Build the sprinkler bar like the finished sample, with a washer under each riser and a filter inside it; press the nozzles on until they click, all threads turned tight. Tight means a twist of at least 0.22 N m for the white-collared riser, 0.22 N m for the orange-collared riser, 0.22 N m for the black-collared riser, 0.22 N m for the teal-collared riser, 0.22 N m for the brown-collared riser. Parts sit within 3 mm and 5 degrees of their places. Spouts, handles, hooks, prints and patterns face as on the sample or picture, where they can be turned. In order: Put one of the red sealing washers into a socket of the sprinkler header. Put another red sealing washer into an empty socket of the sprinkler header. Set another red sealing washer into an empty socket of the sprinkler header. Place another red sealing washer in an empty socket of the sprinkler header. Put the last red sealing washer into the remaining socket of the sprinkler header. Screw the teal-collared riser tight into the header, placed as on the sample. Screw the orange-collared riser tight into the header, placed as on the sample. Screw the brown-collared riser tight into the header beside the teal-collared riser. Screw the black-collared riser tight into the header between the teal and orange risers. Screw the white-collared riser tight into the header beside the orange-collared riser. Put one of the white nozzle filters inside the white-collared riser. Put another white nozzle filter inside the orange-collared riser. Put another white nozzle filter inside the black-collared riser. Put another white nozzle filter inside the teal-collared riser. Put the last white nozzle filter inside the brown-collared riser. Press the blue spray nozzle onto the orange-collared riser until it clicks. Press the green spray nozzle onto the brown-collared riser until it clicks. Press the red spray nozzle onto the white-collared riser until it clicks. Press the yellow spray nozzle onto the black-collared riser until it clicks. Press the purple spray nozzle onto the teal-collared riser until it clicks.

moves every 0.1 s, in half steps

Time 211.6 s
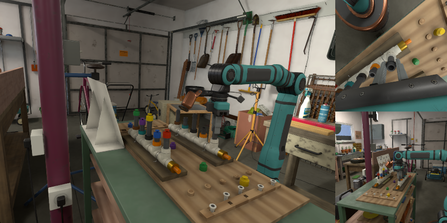C513 R551564446500600499513499401025

R503506501502632499500
R503506501502632499500
R503506501502630499500
R503506501502626499500
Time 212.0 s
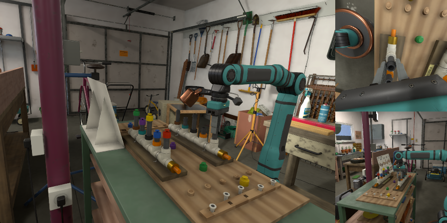C513 R551564446500600500429499430025

R503506501502602499500
R503506501502574499500
R503506501502540499500
hold
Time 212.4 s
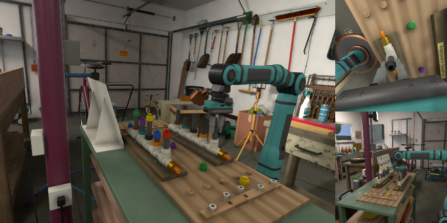C513 R551564446499600500407499464026

hold
R503506501499504498500
hold
hold
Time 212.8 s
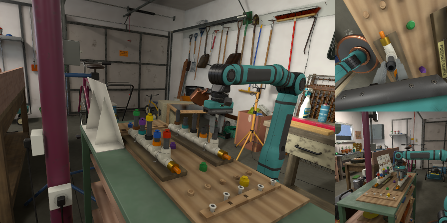C513 R551564446500600500406500466026

R503498501500500500500
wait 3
R503498501500500500510
R503498501500500500508
R501496502
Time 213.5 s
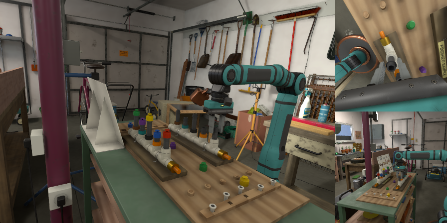C513 R551564446500600500406500466034

R501478502
R502454499
R513448485
R528460465
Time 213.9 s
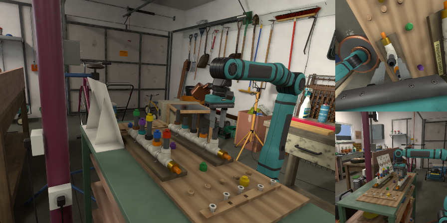C513 R552558444500600500406500466034

R548486438
R564506415
R575522401
R579532396
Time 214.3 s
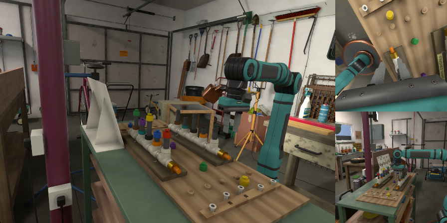C513 R563559429499600501406500466034

R578538399
R578540399
R577544400
R575548401
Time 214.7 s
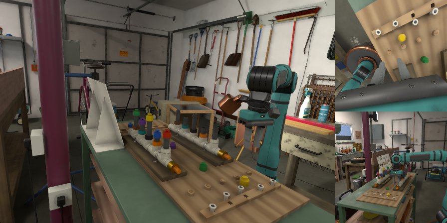C513 R577567411499600501406500466034

R571552407
R565554416
R550550437
R533542458
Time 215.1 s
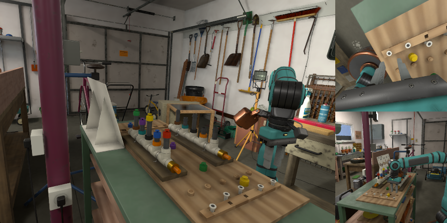C513 R587576397499600501406500466034

R517528481
R508516494
hold
R501502502
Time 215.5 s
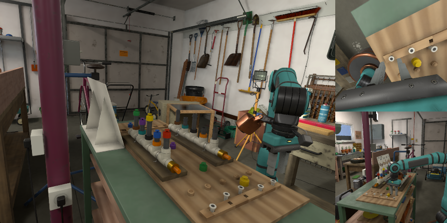C513 R589579395500600500406500466034

R501500502
hold
hold
R501512502
R499526503
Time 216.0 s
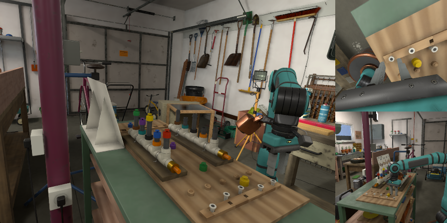C513 R589580395500600500406500466034

R499532503
R499530503
R501522502
R501516502
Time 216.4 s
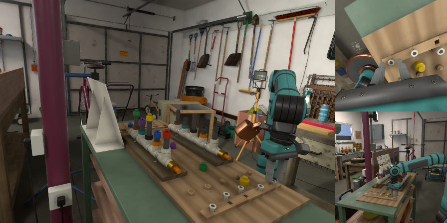C513 R588586395500600500406500466034

hold
hold
hold
R501498502500500500481
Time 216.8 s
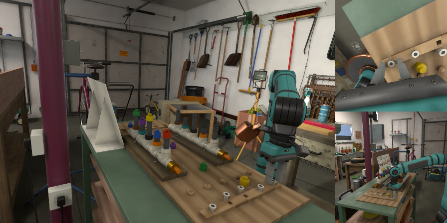C513 R588587395500600500406500466034

hold
hold
hold
R501494502
R501470502500500500497
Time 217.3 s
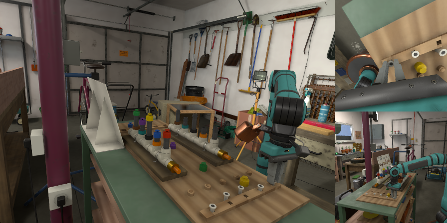C513 R588587395500600500406500466017

R498442505
R486416522
R471404542
R454404566
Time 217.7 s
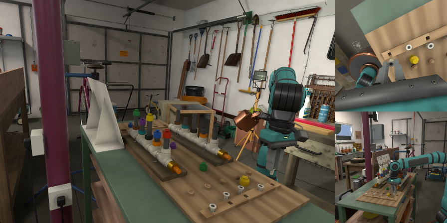C513 R586575398500600500406500466017

R444412582
R437424592
R434432595
R432436599
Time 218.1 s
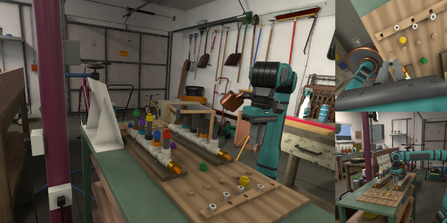C513 R577562411500600500406500466017

R429440602
R427446603
R427452603
R431462601
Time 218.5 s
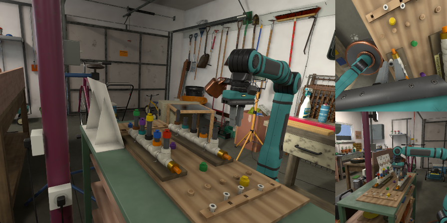C513 R564552429501600500406500466017

R436470594
R451486574
R465502552
R481510526
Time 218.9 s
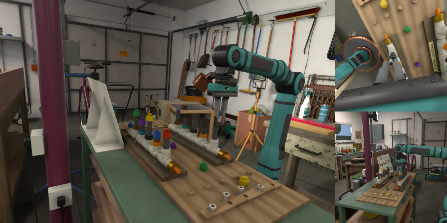C513 R552547445500600500406500466017

R493510512
hold
R501502502
hold
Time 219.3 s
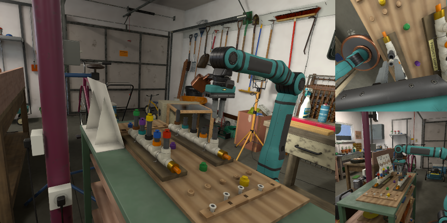C513 R551549446500600500406500466017

R503500501
hold
R503498501
hold
hold
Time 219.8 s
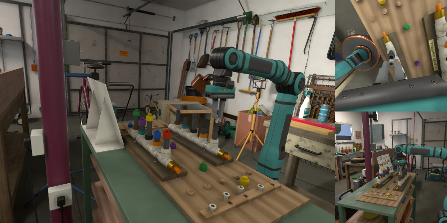C513 R551549446500600500406500466017

R503508501
R503520501
R503528501
R501530502
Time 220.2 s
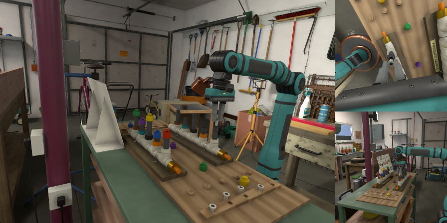C513 R551553446500600500406500466017

R501528502
R501526502
R503520501
R503514501
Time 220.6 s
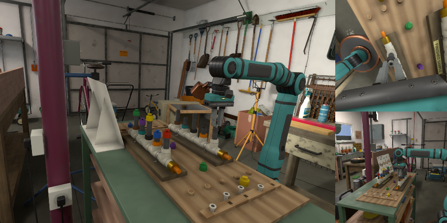C513 R551558446500600500406500466017

R503506501
hold
hold
hold
R501498502500500500515
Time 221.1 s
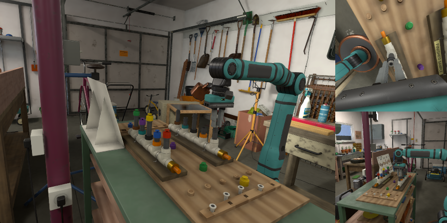C513 R551558446500600500406500466017

hold
hold
hold
R503490496
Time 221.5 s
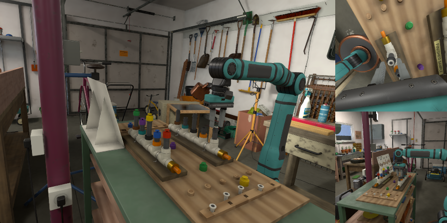C513 R551558446500600500406500466032

R506476490
R514474469
R526486439
R536504412
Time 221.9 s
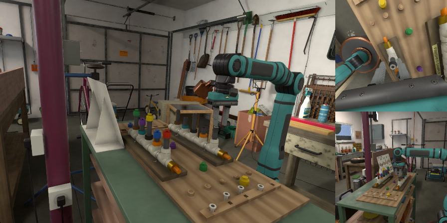C513 R554555439500600501406500466032

R544518395
R545528390
R545536390
R545540390
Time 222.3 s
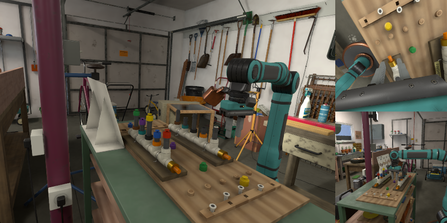C513 R561560422500600501406500466032

R544542391
R544544391
R543546394
R542550401
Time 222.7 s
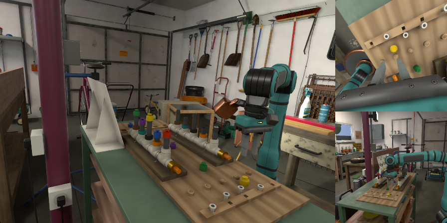C513 R569569400500600501406500466032

R537552410
R530548428
R521540450
R512528474
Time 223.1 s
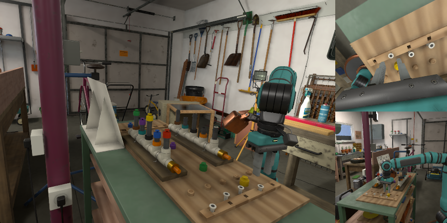C513 R574578387500600501406500466032

R506518490
hold
R501504502
hold
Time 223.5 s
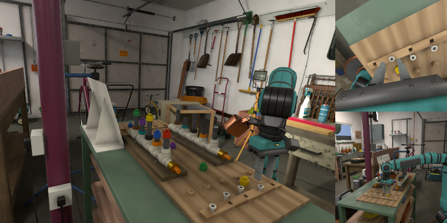C513 R575580387500600500406500466032

hold
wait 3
R499510503
R497524504
R497532504
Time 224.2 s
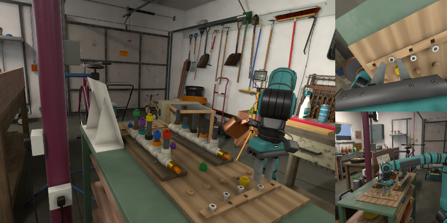C513 R574582387500600500406500466032

R499530503
R501522502
R501516502
hold
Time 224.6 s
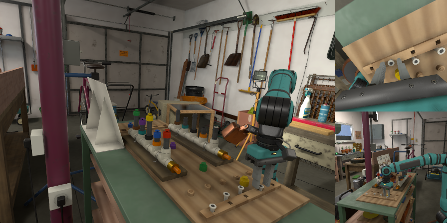C513 R574587387500600500406500466032

hold
hold
R501498502498500501483
hold
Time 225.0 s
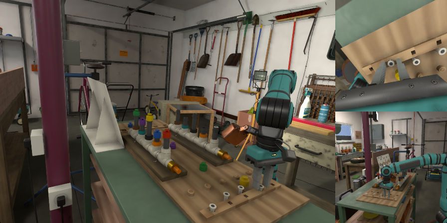C513 R574587387500600500406500466019

hold
hold
R501492502
R501470502500500500497
R500442504
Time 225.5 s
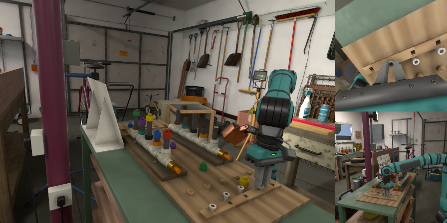C513 R574586387500600500406500466017

R493414519
R486398540
R475398565
R467408584
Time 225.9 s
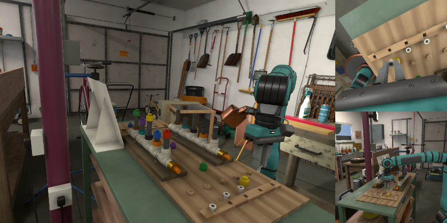C513 R572570392500600500406500466017

R460424598
R456434605
R456444609
R455452612
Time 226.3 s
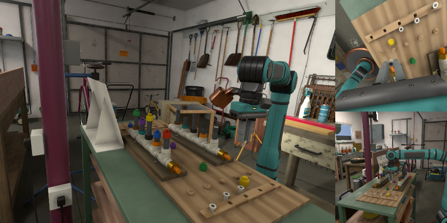C513 R564557410500600499406500466017

R453458615
R452464618
R452470618
R453476620
